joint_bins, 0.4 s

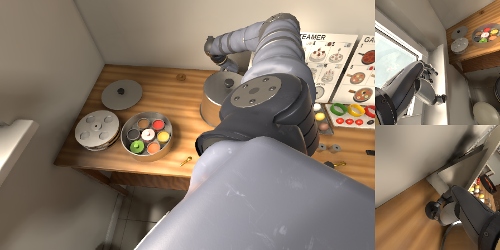R joints 51 79 -89 62 68 -74 131, 301 -736 904, 0 0 -100, -71 -70 0, 4, tips 15 32 124, 16 59 125, 7 44 67, -10 40 59, -21 40 54. L joints 72 77 -45 127 97 -78 11, 421 260 1255, 0 0 -100, -77 63 0, 40, tips 15 -9 124, 15 -84 126, 6 -44 74, -10 -40 66, -21 -39 59. Torso joints 831. Base. Head -56 58. Camera 89 -58 1528, 30 -44 -85, -83 -56 0

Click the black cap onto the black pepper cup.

154 149 151 166 115 78 125 0 128 128 128 128 128 128 128 129 126 128 129 127 128 129 127 128 127 128 127 127 127 128 105 128 128 128 128 128 128 128 128 128 128 128 128 128 128 128 128 128 128 128 128 128
